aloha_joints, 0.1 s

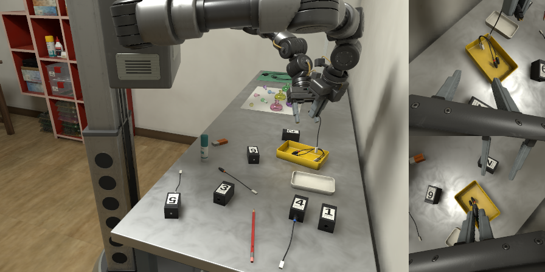R joints 98 17 -109 77 -64 28 36, 574 -102 171, -16 30 -94, 88 47 0, 9. L joints 86 20 -111 82 -30 14 71, 593 9 104, 5 -64 -77, -100 -8 0, 60. Torso joints 768. Base. Camera 227 -998 512, 0 90 -43, 100 0 0
[1.497, 0.345, -1.933, 1.424, -0.522, 0.239, 1.248, 0.54, 1.706, 0.302, -1.901, 1.344, -1.110, 0.482, 0.629, 0.08, 0.768, 0.000, 0.000, 0.000]

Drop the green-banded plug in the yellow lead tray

[1.496, 0.344, -1.933, 1.421, -0.522, 0.242, 1.247, 0.54, 1.654, 0.290, -1.913, 1.318, -1.081, 0.450, 0.613, 0.00, 0.768, 0.000, 0.000, 0.000]
